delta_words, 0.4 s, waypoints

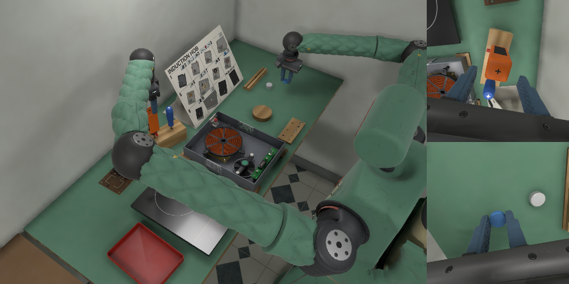R 348 1190 1449, 0 100 1, -83 0 56, 25. L -241 1036 1103, 0 100 0, -61 0 79, 64. Base. Camera 1289, 0 75 66, 100 0 0

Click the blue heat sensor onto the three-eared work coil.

R left 101 up 18 near 115 tipaway 0 close 25 L right 0 B500500500
